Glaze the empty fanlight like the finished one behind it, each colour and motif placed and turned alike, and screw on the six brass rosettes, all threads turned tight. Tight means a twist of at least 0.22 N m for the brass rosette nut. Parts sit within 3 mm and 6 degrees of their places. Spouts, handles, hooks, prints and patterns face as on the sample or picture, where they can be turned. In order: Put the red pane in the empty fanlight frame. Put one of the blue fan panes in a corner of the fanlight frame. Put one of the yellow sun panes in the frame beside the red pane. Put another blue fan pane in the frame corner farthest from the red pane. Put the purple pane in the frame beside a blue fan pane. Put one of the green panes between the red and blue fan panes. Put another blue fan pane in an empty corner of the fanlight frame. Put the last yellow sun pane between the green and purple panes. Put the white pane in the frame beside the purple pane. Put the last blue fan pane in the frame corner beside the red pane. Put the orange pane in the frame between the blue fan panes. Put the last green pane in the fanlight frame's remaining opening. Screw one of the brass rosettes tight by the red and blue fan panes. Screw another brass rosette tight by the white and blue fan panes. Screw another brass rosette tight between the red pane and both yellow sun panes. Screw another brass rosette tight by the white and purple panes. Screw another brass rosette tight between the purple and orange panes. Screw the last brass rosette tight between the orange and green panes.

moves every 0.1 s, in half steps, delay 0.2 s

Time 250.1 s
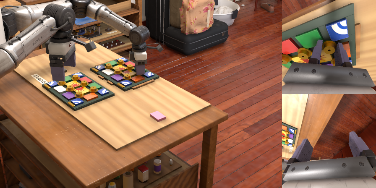C529 R438660571500600500481500402094e387636512 L496737726500600500537500407033e426666760

Re498500501 L500500500500374500500e502494499
L500498500500374500500
L500498500500376500500
L500500500500388500500e501494497
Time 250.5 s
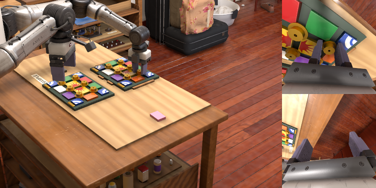C529 R438660571500600500481500402094e387636512 L496737726500600500596500471033e426665759

L500502500500406500483
L500500500500444500500
L500500500500478500500
L500500500
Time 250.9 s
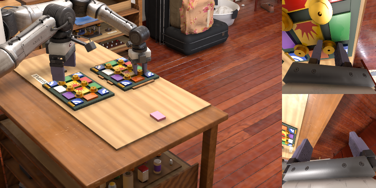C529 R438660571500600500481500402094e387636512 L496737726500600500590500544032e427664759

hold
hold
L500500500500546500500
L500500500500590500500
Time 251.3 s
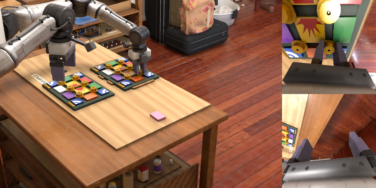C529 R438660571500600500481500402094e387636512 L496737726500600500589500545026e427664759

L500500500499616498500e497498502
L500500500500622500500
L500500500500624500500
L500500500500624500500
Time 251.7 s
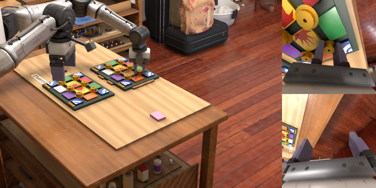C529 R438660571500600500481500402094e387636512 L496737726500600500597500475026e426665759

L500500500500626500500e501502502
L500500500500626500500
L500500500500626500500
L500500500500624500500e501502502
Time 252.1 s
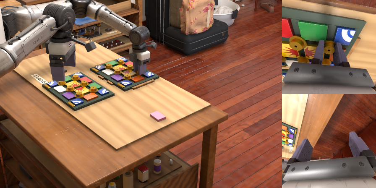C529 R438660571500600500481500402094e387636512 L496737726500600500541500409026e426666760

L498500501500624500500
L498500501500626500500
L498500501500626500500e501498502
L498498501500626500500
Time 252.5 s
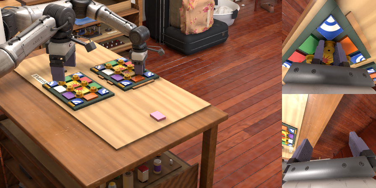C529 R438660571500600500481500402094e387636512 L496737726500600500444500417026e426667760

L498498501500624500500
L499498503500624500500
L499498503500626500500e501498502
L501498502500626500500
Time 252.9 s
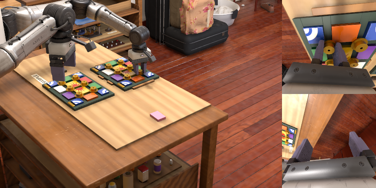C529 R438660571500600500481500402094e387636512 L496737726500600500402500480026e426668760

L501498502500626500500
L501498502500626500500e500500500
L501498502500624500500
L501498502500622500500
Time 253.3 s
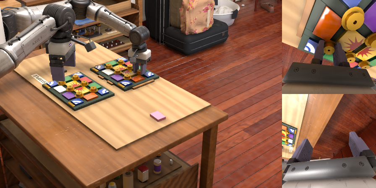C529 R438660571500600500481500402094e387636512 L496737726500600500432500573026e426668760

L501498502500612500500e497498502
L501498502500596500510
L501498502500558500507
L501498502500522500500
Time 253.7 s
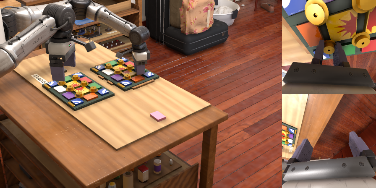C529 R438660571500600500481500402094e387636512 L496737726500600500493500600026e426668760

L501498502500504500500
hold
hold
hold
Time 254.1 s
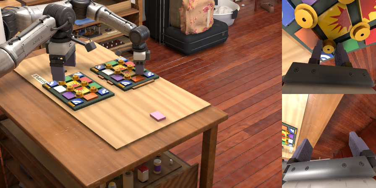C529 R438660571500600500481500402094e387636512 L496737726500600500503500600033e426668760

hold
L500500500500454500500
L499500498500410500500
L499502498500384500500e500496500
L500500500500378500500
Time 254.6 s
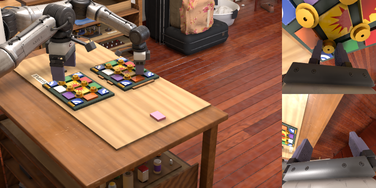C529 R438660571500600500481500402094e387636512 L496737726500600500482500598033e426668760

L501498502500376500500
L501500502500376500500e500494500
L500502500500374500500
L499500498500374500500
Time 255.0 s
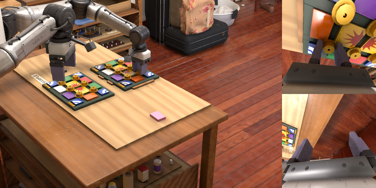C529 R438660571500600500481500402094e387636512 L496737726500600500413500550033e426667760

Re500502500 L500500500500376500500e502498499
L500500500500376500500
L502498499500374500500
L500500500500374500500e502496499
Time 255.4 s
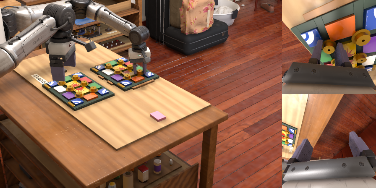C529 R438660571500600500481500402094e387636512 L496737726500600500407500463033e426667760

L500500500500376500500
L500500500500376500500
L500500500500374500500e502496499
L500500500500374500500
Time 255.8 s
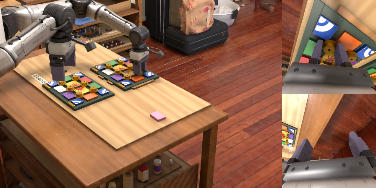C529 R438660571500600500481500402094e387636512 L496737726500600500471500404033e426667760

Re498500501 L500498500500374500500e503492498
L500500500498374501500
L500500500500376500500
Re500500500 L500500500500376500500e502494499
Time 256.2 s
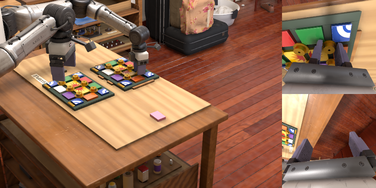C529 R438660571500600500481500402094e387636512 L496737726500600500566500425033e426666760

L500500500500376500500
L500498500500376500500
L500500500500386500500e498498501
Re503504501 L500502500500406500483
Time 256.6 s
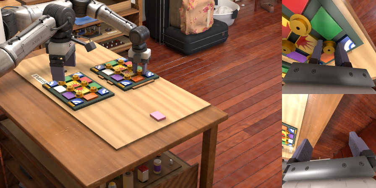C529 R438660571500600500481500402094e387636512 L496737726500600500600500504033e426665759

L500502500500442500500e502492496
hold
hold
hold
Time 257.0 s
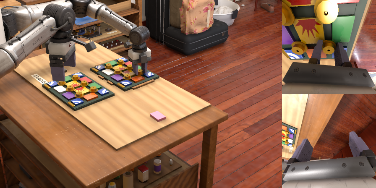C529 R438660571500600500481500402094e387637512 L496737726500600500588500547029e427664759

hold
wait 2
L500498500500544500500
L500498500500590500500
L500498500500616500500
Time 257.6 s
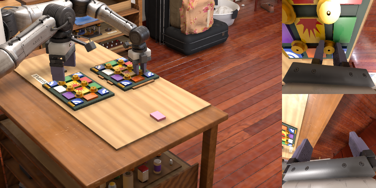C529 R438660571500600500481500402094e387637512 L496737726500600500593500538026e427664759

L500498500500622500500e497500502
L500500500500624500500
L500498500500626500500
L500498500500626500500e499504503
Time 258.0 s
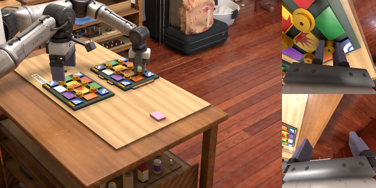C529 R438660571500600500481500402094e387636512 L496737726500600500594500465024e426665759

L500498500500624500500
L500498500500624500500e501500502
L498498501500626500500
L498498501500626500500e501500502
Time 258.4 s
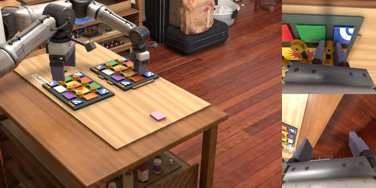C529 R438660571500600500481500402094e387636512 L496737726500600500531500405024e426666760

L498498501500626500500
L498498501500624500500
L498498501500624500500e501498502
L499498503500626500500
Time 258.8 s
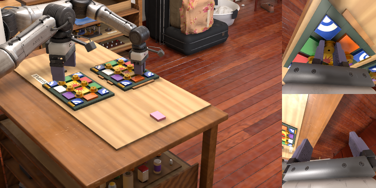C529 R438660571500600500481500402094e387637512 L496737726500600500436500424024e426667760

L499498503500626500500
L499498503500624500500e501500502
L499498503500624500500
L499498503500626500500
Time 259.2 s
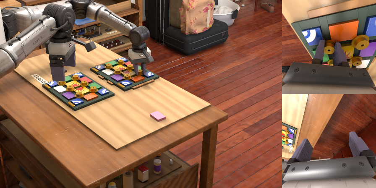C529 R438660571500600500481500402094e387637512 L496737726500600500400500492024e426667760

L501498502500626500500e500502500
L501498502500626500500
L501498502500622500500
L501498502500612500500e497496502
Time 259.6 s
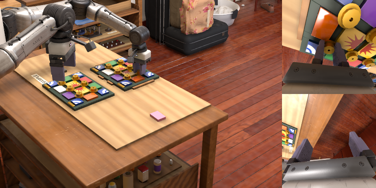C529 R438660571500600500481500402094e387637512 L496737726500600500440500580024e426668760

L501498502499596498510
L501498502499558498509
L501498502500522500500
hold
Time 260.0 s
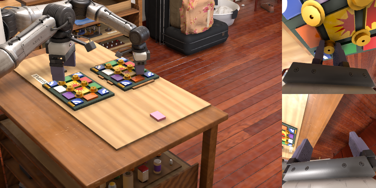C529 R438660571500600500481500402094e387636512 L496737726500600500499500600024e426668760

hold
hold
hold
hold
